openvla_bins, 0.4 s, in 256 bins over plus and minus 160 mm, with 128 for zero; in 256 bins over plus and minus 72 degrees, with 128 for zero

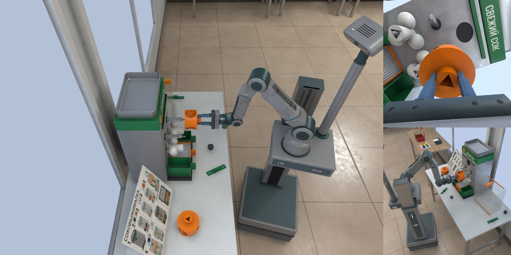R 46 -47 1664, -100 1 2, -2 -83 -56, 41. Base. Camera 1547, -1 -65 -76

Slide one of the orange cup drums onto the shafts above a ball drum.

107 128 128 128 128 128 2 128 128 128
